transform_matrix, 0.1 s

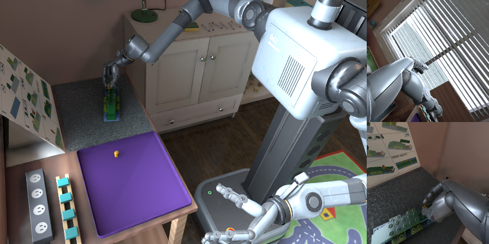R 572 -472 73, 30 37 -88, 52 -84 -17, 1, tips 16 34 123, 24 58 124, 6 45 63, -14 42 57. L 498 320 296, 78 -62 2, -62 -78 8, 96, tips 17 13 122, 29 -106 123, 6 -107 125, -18 -107 121. Base. Camera 732 543 849, -34 -63 -70, -92 38 10
right matrix: 0.802 0.517 0.299 0.572 0.403 -0.838 0.368 -0.472 0.441 -0.175 -0.880 0.073; gripper: 0.001; thumb: 0.016 0.034 0.123; index: 0.024 0.058 0.124; middle: 0.006 0.045 0.063; ring: -0.014 0.042 0.057
left matrix: 0.030 -0.621 0.783 0.498 0.077 -0.780 -0.621 0.320 0.997 0.079 0.024 0.296; gripper: 0.096; thumb: 0.017 0.013 0.122; index: 0.029 -0.106 0.123; middle: 0.006 -0.107 0.125; ring: -0.018 -0.107 0.121
base: 0.000 0.000 0.000

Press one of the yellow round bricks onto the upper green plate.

right matrix: 0.798 0.518 0.307 0.572 0.403 -0.838 0.368 -0.471 0.448 -0.170 -0.878 0.070; gripper: 0.000; thumb: 0.025 0.063 0.110; index: 0.022 0.029 0.109; middle: 0.006 0.045 0.064; ring: -0.013 0.042 0.057
